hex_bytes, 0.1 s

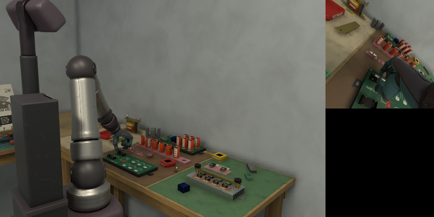R -185 542 1420, 0 100 0, 71 0 70, 0, tips 17 35 106, 19 55 107, 7 45 63, -10 42 56, -22 42 51. Base. Camera 574, 1 22 98, 100 -2 0

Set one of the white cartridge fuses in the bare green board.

8047FF804800800800FFF800800800800800800800800800800800800800800800800800800
